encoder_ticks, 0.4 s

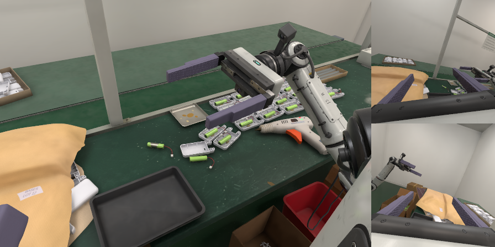R joints -27 32 70 120 -50 86 -60, 309 -379 284, 68 73 -7, 73 -66 16, 128. L joints 18 -2 -11 138 -128 78 7, 423 -33 314, 47 -88 -7, -79 -46 42, 128. Torso joints 281. Camera 216 -8 520, 21 -76 -62, -96 -28 2
1743,2407,2847,3410,1475,3022,1365,128,2255,2028,1924,3617,596,2932,2128,128,281

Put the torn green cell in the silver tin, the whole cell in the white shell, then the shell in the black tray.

1718,2436,2851,3409,1433,3005,1402,88,2255,2028,1924,3617,596,2931,2128,128,281
